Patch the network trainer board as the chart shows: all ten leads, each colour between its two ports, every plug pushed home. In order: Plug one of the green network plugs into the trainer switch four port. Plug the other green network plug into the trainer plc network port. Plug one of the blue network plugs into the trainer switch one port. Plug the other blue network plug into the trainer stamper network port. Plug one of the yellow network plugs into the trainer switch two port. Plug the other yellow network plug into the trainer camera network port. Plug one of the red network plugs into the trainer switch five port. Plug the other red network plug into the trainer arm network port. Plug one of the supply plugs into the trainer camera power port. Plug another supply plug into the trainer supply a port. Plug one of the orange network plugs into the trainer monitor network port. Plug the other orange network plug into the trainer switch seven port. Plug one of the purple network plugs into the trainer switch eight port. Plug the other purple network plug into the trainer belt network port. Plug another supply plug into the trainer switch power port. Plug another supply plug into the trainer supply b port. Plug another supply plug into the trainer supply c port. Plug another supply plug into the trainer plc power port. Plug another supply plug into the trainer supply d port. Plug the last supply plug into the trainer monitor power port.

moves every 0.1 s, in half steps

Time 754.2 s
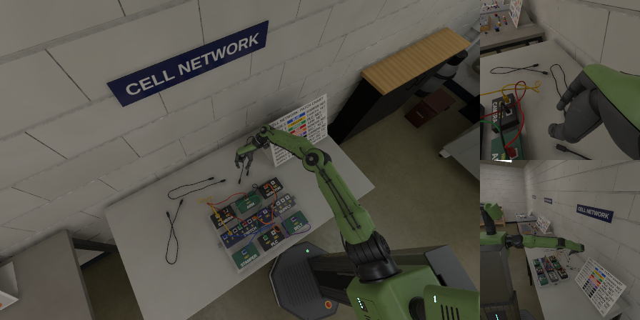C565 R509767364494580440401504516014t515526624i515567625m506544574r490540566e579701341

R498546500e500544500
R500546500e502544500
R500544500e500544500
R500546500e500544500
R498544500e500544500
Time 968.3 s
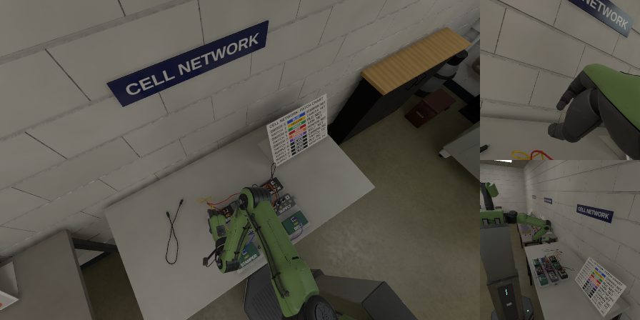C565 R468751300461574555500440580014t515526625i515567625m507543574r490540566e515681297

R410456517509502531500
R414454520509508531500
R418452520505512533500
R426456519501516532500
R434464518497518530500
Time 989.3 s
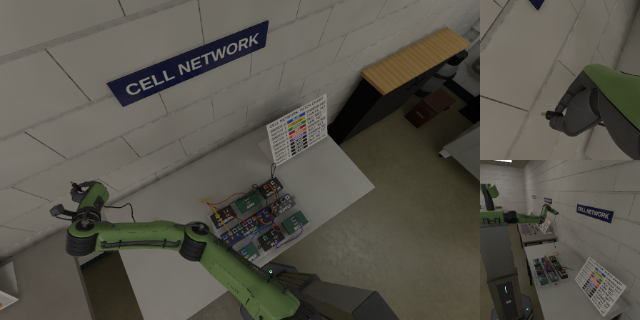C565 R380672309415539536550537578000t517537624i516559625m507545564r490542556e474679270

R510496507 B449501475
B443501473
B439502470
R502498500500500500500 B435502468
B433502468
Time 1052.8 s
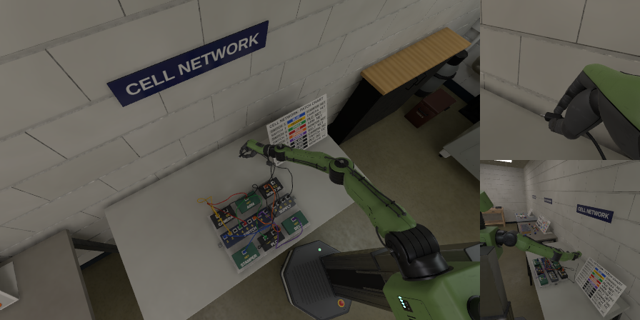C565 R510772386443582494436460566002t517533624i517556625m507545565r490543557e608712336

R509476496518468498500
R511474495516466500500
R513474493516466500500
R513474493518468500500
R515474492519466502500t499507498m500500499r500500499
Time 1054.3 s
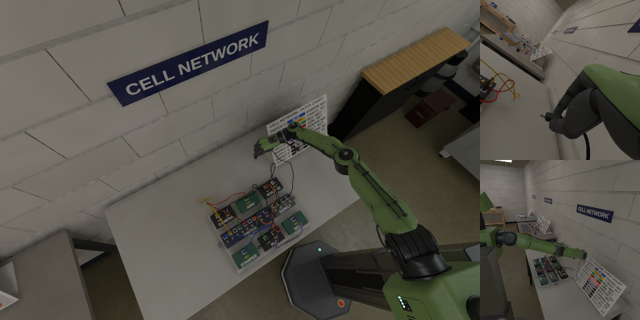C565 R528756376448585488423447465002t516534624i517556625m507545563r490543557e609700341

R534490479517466504500t501514495i502486494
R536492479517466504500t500509498i501491497
R534494478516466506500t500509497
R536496477516466506500t501511497i502489496
R537500475516466506500t500507498i501492497
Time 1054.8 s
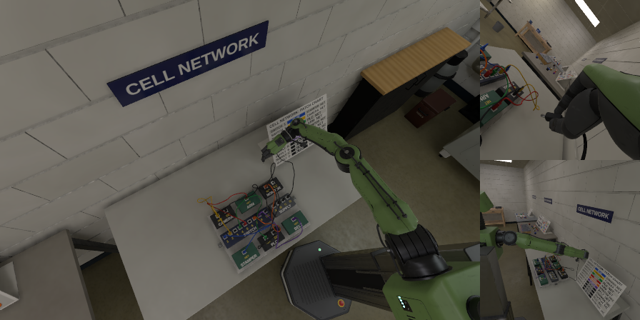C565 R537755371448584485442452434002t516534624i516556625m507545563r490544556e610697343

R535504475514466509500t500508498
R537508473514468509500t500506498i501494498
R537512473514468509500
R539516472515466511500r500499501
R537522473515466513500t500507498m500500501
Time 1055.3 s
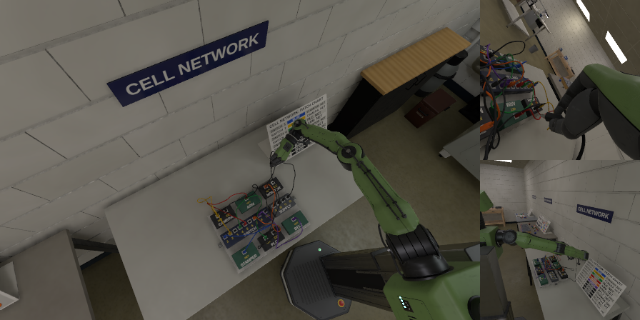C565 R547758364445582481470459414002t516533624i516556625m507545563r490543556e612695343

R535526473516468515500t500508498i501493498
R529526477516472517500t500507498
R522522480519474518500
R517522486523476519500
R512522489523478519500
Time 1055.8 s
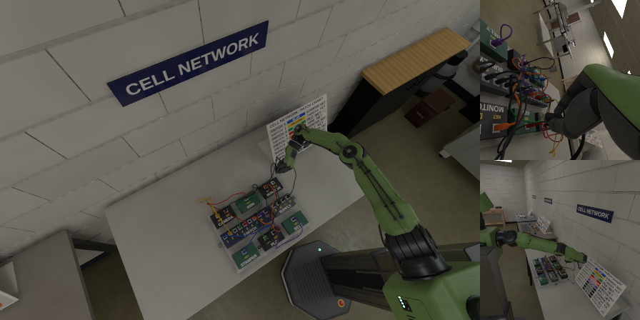C565 R554764358438575479500473404002t516534624i516556626m507545564r490543557e615695344

R508522490523480519500
R506524492525480519500
R504538493523492517500
R504552493517506512500
R505550495510514506500i501492497
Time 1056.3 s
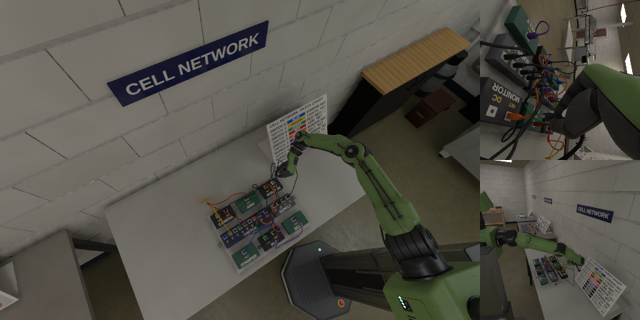C565 R555774356428568487513494401002t516534624i516556626m507545564r490543557e618695344

R501542496502516501500t500509497i501490496
R500526498500512500500t500508498i501491497m500500499r500501499
Rt500507498i501494498
R500502500
Rr500499501
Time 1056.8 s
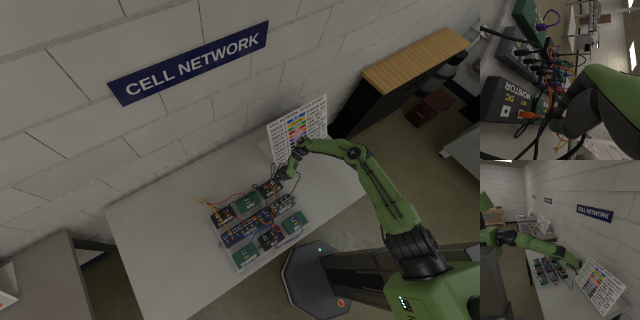C565 R555780356427568494504496400002t516533624i516556625m507545563r490543556e621698344

Rm500500501
R502506500504498501500
R501516498511496504500
R501528496509504502500
R501538496504516501500
R501542498500520500500
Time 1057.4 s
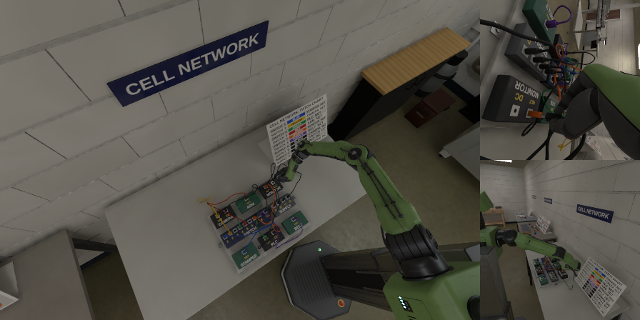C565 R555785356426567501500501400002t516534624i516556625m507545564r490542557e623700343

R501540498500520500500i501492497
R500534498500518500500t499506498i501493498
R499528496500516500500
R499522496500514500500
R499516496500510500500
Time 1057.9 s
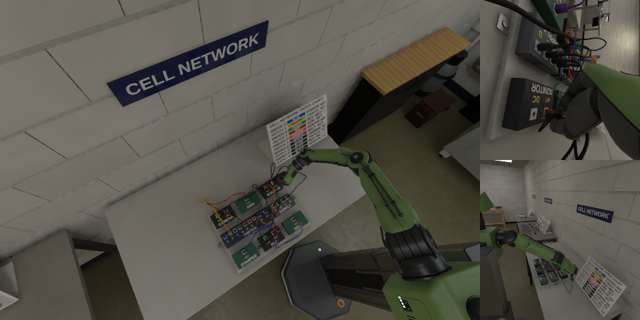C565 R555794356427567512484501401002t515533624i516556626m507545564r490542557e628707341

R501510498
R502504500502502500500
hold
hold
R497504497494508501500
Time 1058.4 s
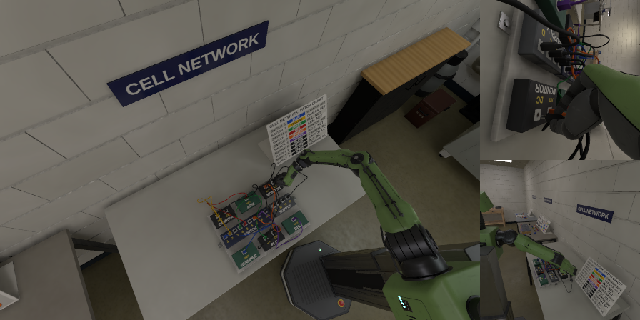C565 R555796355427567514482501402002t515533624i516556626m507545564r490542557e628708341

R497508497488512503500
R499508496493510504500
R500506498498506500500
R500506498500504500500
hold
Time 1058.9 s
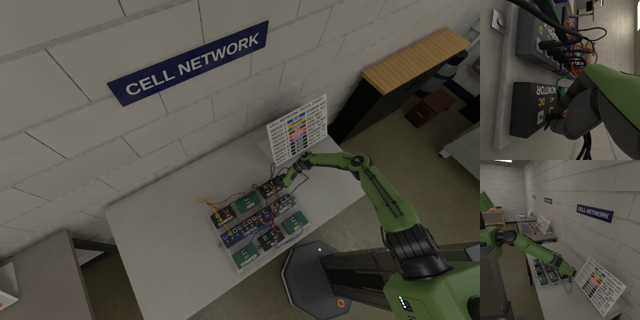C565 R555798355427567516475496403002t515533624i516556626m507545564r490542557e630711339

R499504502500502500500t502506499
R499504504
Rt502507498i501492497
Rt502509497i502491496m500500499r500501499
Rt502511497i502489496
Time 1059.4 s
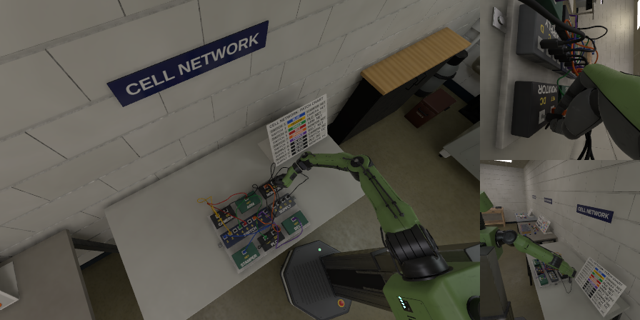C565 R555798355427566517474496404002t515534624i516556625m507545564r490543557e630712339

Rt502512496i502487495
R502502500t503517494i503483493
R502504501500502500500t504527488i505473486m500500501r500499501
R503508505500506500500t505531486i507469483
R503510505502506500500t505530486i506468482m499500500
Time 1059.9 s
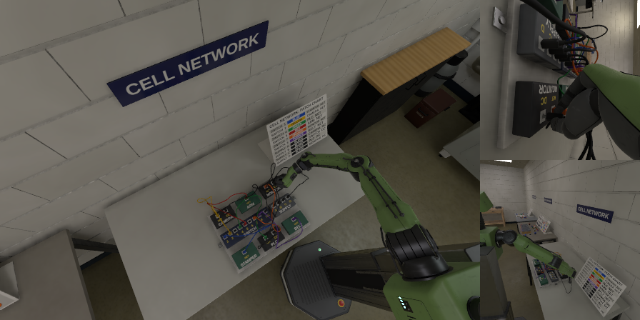C565 R555799355427566518472495404000t515536623i516556625m507545564r490543557e630713338

R503514505502506500500r500501499
R501514506502506500500m500500499
R502516508502506500500
R504516509502506500500
R502514510500506498500
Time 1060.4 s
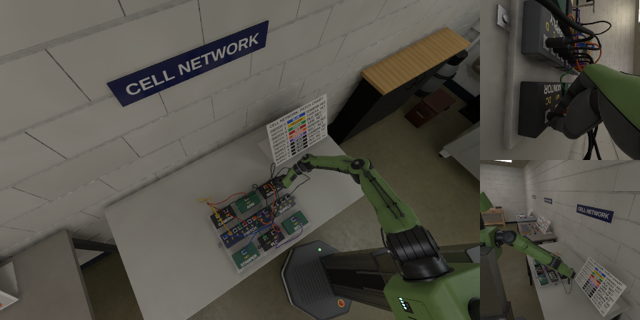C565 R555800356427565521469496405000t514536623i516557625m507545563r490544556e630715337

R504514507501506498500
R503514505
hold
hold
hold
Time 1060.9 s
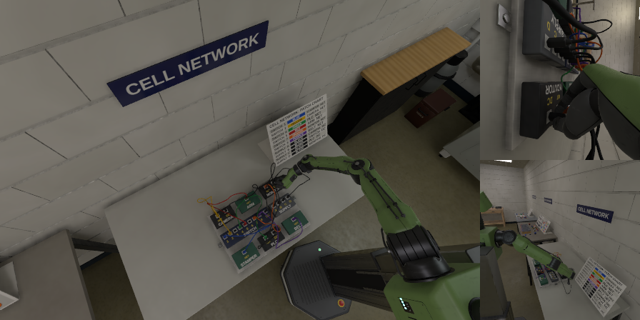C565 R555801356428565522468496405000t512537622i516557625m507545563r490544556e631716337

R501504504500500498500
R500498502500496498500
R500498502
R500498500501498498500t505529486
R502502501502500500500
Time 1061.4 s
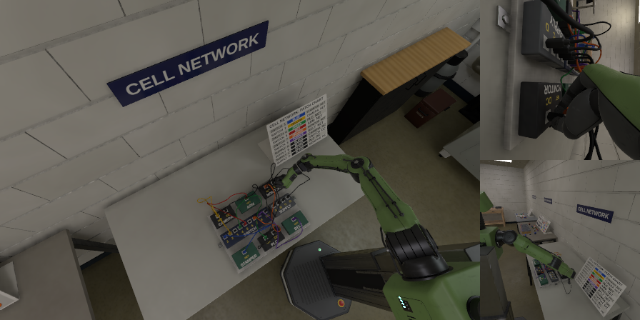C565 R555800356428566520470496405000t514537623i516557625m507545563r490544556e630714338

R502504501500502500500
R502502501500502500500t504526488i506470484
Rt504521492i505475489
R500500502t501507498i501491497
Rt500499500i500501500
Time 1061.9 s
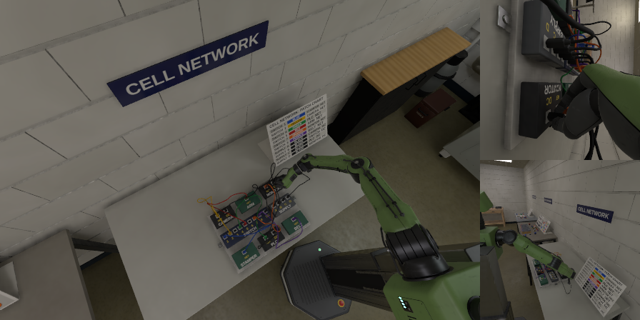C565 R555800356428566520469496405000t513536623i516558626m507545563r490544556e631715337

Rt500498500i500501500
Rt500497500i500502500
R500500500t500497500i500502499
hold
Rt500499500
hold
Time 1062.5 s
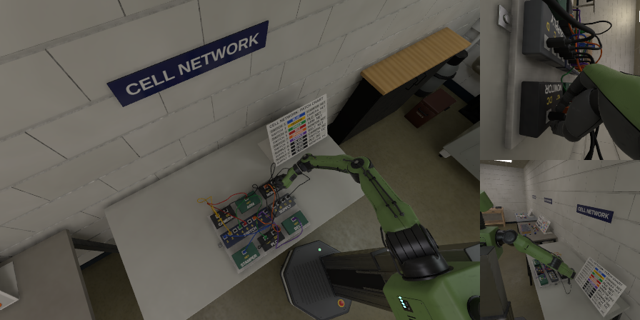C565 R555801356428566521469496405006t513532623i516562625m507545563r490544556e631714337

Rt501500500i500501500m500500502r500499502
Rt501499501m500499505r500498506
Rt502499501m500499504r500497506
Rt501499501m499499507r500498507
R502498500500498500500t501499501m499500504
R508492498496494499500m500501504r500500503
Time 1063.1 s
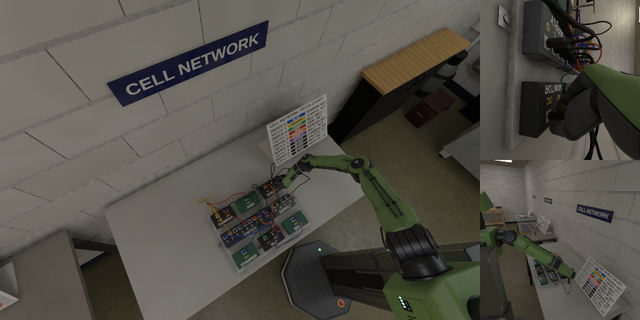C565 R555801356428566520470496405007t514531624i516563625m506543570r490540564e631714337

R514482499491492498500i499500500m500500502
R513474501483496496500m500500502
R511470502474500494500m500500502r500500501
R508472500468504493500m500500502
R505474503467508491500
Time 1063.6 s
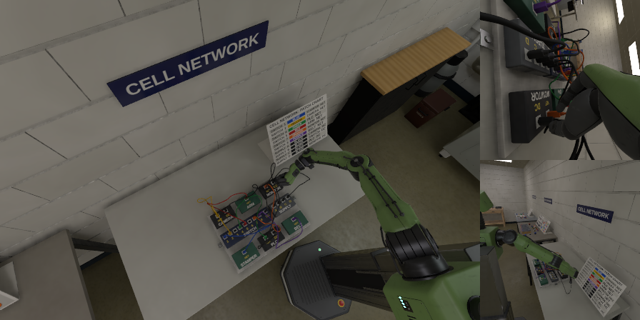C565 R559794355430572506471479407008t515530625i515563625m506543573r490540566e629712339

R501476504467512489500
R499476502467512489500
R502476501467510489500
R502476501467510489500
R502476501467510489500
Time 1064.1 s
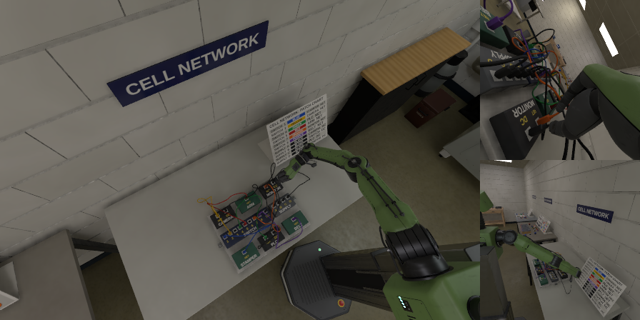C565 R559788356438578489458455421008t515530625i515563625m506543574r490540566e626714338

R502472500467508489500
R504468499465506490500
R506460501465502492500t500496500i500504500
R511444502468496493500t500488500i500512500
R511428504474488496500
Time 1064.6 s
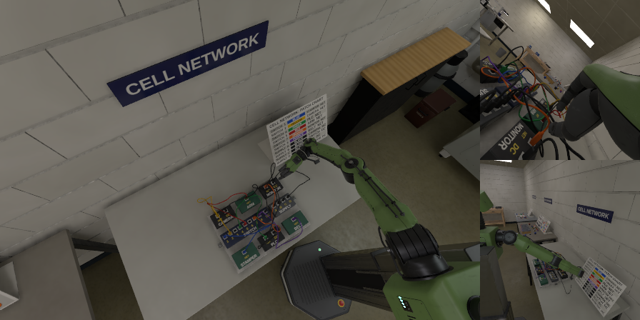C565 R561777355444576466451437440015t515526625i515568625m506543574r490540566e622714337

R512422505488478503500
R511424504503472512500
R509432502510470516500
R506440501512470518500
R504448499512474516500
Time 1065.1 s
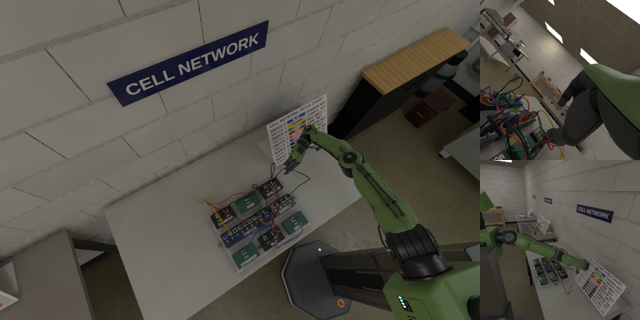C565 R564758356448572454473435429026t515519625i515575625m506543574r490540566e617705341

R501456498510478514500
R501474498504486509500
hold
hold
hold
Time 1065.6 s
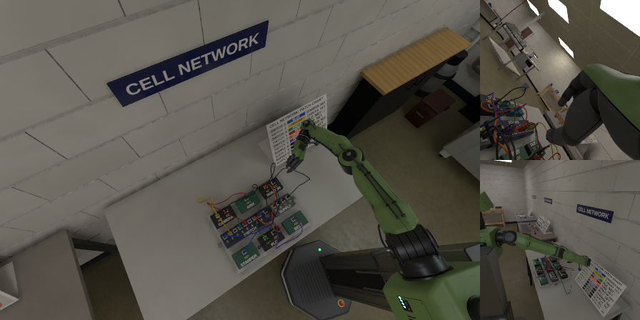C565 R564752356448570451485436424026t515519625i515575625m506543574r490540566e616702342

hold
hold
hold
hold
hold
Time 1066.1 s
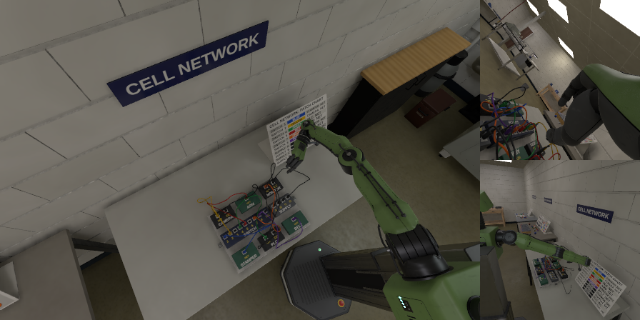C565 R564752356448570451485436424026t515519625i515575625m506543574r490540566e616702342

done
